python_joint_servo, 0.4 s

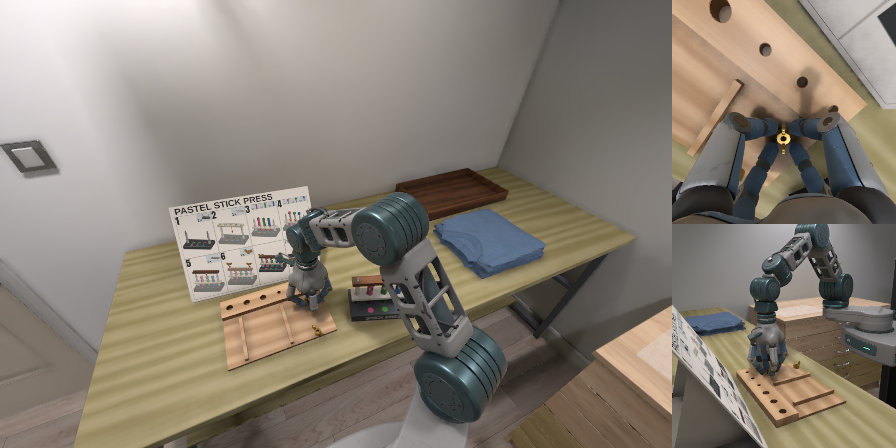R joints 50 -75 34 97 0 49 116, 545 49 26, 0 0 -100, -2 -100 0, 29, tips 0 -24 158, 24 0 157, 0 24 157, -24 0 158. Torso joints 540. Base. Camera 22 137 725, 75 -24 -61, -31 -95 0
arm.servo_j([0.879, -1.313, 0.598, 1.686, -0.005, 0.856, 2.029])
arm.gripper.move(0.029)
arm.move_thumb(0.000, -0.024, 0.158)
arm.move_index(0.024, 0.000, 0.157)
arm.move_middle(0.000, 0.024, 0.157)
arm.move_ring(-0.024, 0.000, 0.158)
torso.move(0.540)
base.move(0.000, 0.000, 0.000)

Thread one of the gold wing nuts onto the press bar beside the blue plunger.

arm.gripper.move(0.018)
arm.move_thumb(0.000, -0.017, 0.158)
arm.move_index(0.020, 0.000, 0.157)
arm.move_middle(0.000, 0.019, 0.157)
arm.move_ring(-0.019, 0.000, 0.158)
